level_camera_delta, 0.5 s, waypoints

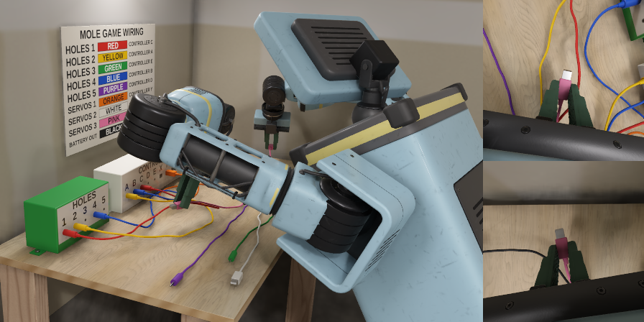R 123 438 1613, 5 92 39, 99 0 -12, 15. L -108 439 1083, -31 92 -25, -64 -1 77, 15. Base. Camera 506, 2 30 96, 100 -6 0

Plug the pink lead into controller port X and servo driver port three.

R416482494500444500485 L472483573499542500485 B500500500
